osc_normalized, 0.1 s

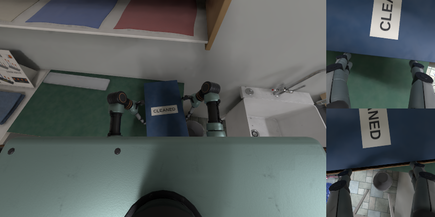R 424 -152 130, -5 40 -92, 100 6 -3, 126, tips 0 -76 145, 12 74 147, -12 74 147. L 388 135 130, 4 -40 -92, -98 -18 3, 126, tips 0 75 145, 12 -74 147, -12 -74 146. Base. Head 0 66. Camera 112 0 819, 41 0 -91, 0 -100 0

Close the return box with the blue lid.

[0.000, 0.000, 0.000, 0.000, 0.000, 0.000, -1.00, 0.000, 0.000, 0.000, 0.000, 0.000, 0.000, 0.000, 0.000, 0.000, 0.000, 0.000, 0.000, 0.000, 0.000, 0.000, -0.86, 0.000, 0.000, 0.000, 0.000, 0.000, 0.000, 0.000, 0.000, 0.000, 0.000, 0.000, 0.000, 0.000, 0.000]
